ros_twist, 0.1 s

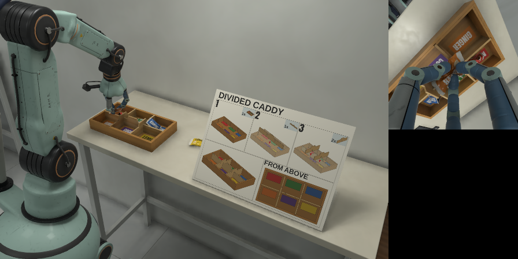R 316 117 954, 13 21 -97, 90 39 20, 12, tips 0 -13 147, 11 7 146, -13 8 146. Base. Camera -459 -827 1647, 67 50 -55, 60 -80 1

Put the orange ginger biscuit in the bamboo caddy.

twist: {linear: {x: -0.009, y: 0.115, z: -0.033}, angular: {x: -0.26, y: 0.16, z: 0.63}}
gripper: {position: 0.011}
thumb: {thumb_x: 0.000, thumb_y: 0.000, thumb_z: 0.000}
index: {index_x: 0.000, index_y: 0.000, index_z: 0.000}
middle: {middle_x: 0.000, middle_y: 0.000, middle_z: 0.000}
cmd_vel: {linear: {x: 0.000, y: 0.000}, angular: {z: 0.00}}
